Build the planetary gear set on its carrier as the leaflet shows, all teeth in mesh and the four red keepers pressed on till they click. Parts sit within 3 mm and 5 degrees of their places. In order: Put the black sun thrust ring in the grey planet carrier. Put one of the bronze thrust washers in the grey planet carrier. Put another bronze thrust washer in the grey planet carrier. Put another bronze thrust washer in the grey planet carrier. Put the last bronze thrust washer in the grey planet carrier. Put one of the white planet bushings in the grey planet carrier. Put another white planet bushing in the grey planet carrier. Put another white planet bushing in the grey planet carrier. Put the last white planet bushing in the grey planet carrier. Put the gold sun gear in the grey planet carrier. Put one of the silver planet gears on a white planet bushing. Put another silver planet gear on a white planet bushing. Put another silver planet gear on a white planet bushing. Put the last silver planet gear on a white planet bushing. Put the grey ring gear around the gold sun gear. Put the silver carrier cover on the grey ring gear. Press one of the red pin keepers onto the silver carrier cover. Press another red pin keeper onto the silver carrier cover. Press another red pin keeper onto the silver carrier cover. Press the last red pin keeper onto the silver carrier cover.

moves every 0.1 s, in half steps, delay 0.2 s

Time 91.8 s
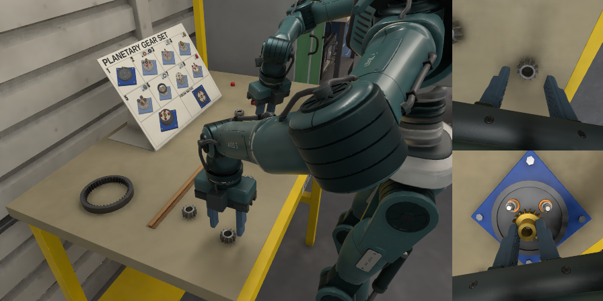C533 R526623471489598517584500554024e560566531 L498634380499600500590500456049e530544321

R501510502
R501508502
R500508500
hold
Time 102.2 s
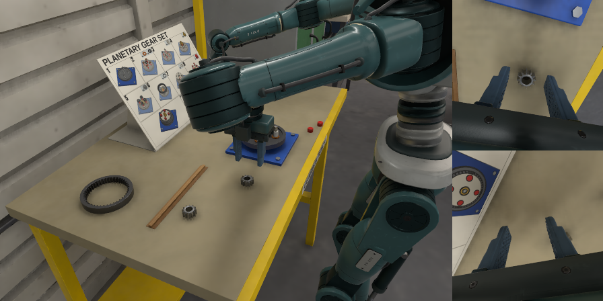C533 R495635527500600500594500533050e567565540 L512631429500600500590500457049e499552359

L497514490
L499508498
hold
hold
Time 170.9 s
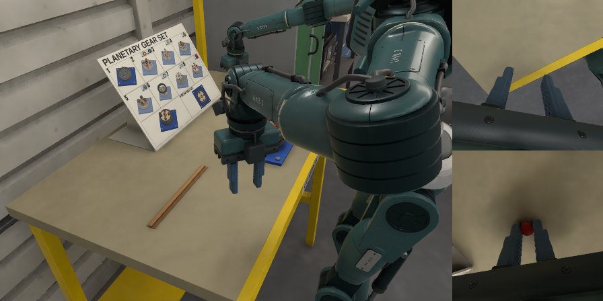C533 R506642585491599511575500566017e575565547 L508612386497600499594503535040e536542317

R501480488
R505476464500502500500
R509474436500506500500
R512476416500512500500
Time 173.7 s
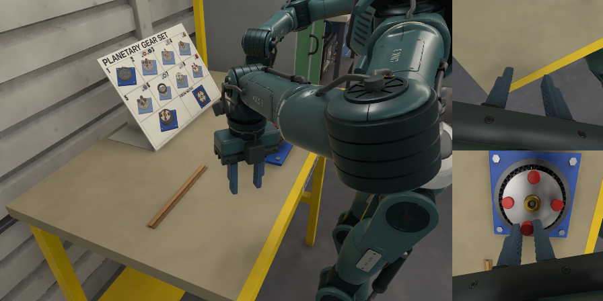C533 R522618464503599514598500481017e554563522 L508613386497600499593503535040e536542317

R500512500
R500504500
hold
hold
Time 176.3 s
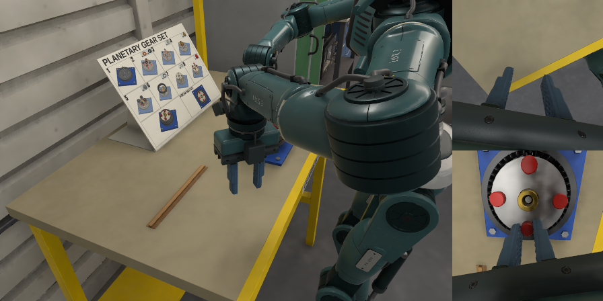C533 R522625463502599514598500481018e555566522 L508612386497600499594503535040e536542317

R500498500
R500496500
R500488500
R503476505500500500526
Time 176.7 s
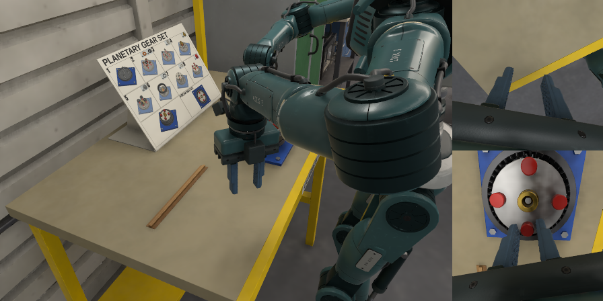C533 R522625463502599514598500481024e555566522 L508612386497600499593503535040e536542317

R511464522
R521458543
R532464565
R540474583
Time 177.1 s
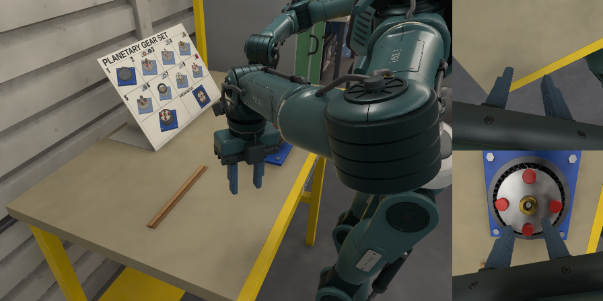C533 R525618468502599514598501481048e556562527 L508613386497600499594503535040e536542317

R543480588
R542482586
R538486577
R533488566
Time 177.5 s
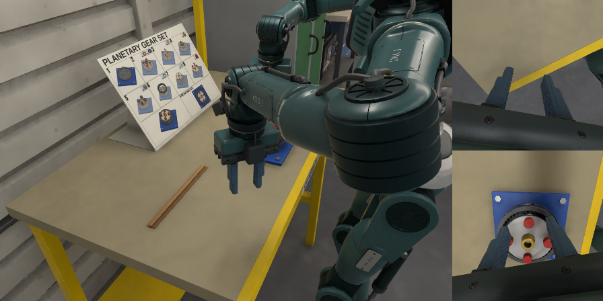C533 R534612486502599513598501481050e569558544 L508612386497600499594503535040e536542317

R524490549
R517492534
R510496520
R503498512
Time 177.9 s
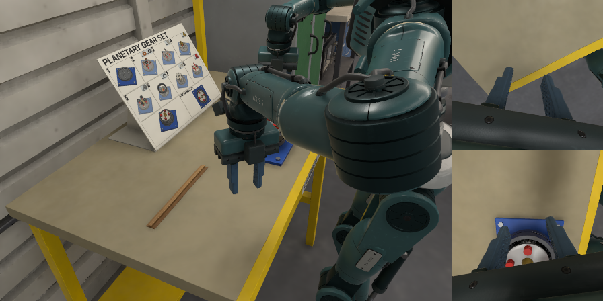C533 R539610498502599513598500481050e578556553 L508612386497600499593503535040e536542317

hold
hold
hold
hold
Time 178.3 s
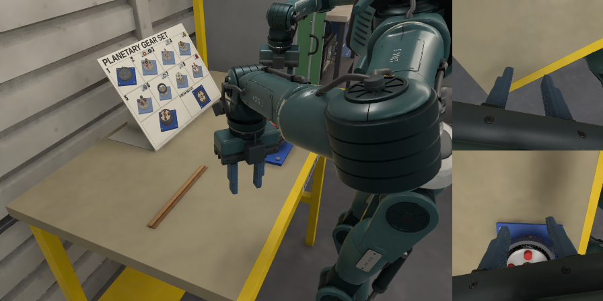C533 R540610499502599514598500481050e580556554 L508612386497600499593503535040e536542317

hold
hold
hold
hold
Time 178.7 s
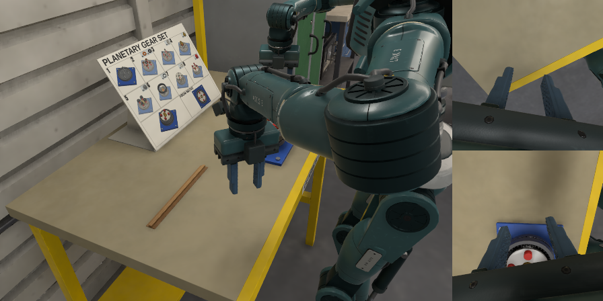C533 R540610499502599514598500481050e580556554 L508612386497600499594503535040e536542317

hold
hold
hold
hold
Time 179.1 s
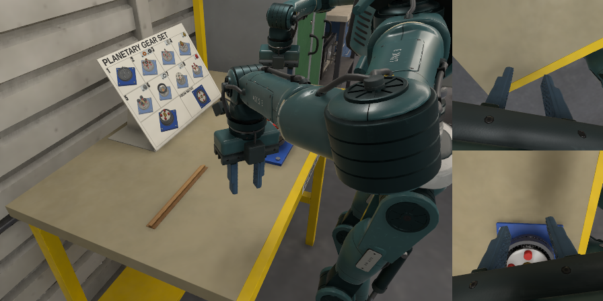C533 R540610499502599514598500481050e580556554 L508612386497600499594503535040e536542317

done
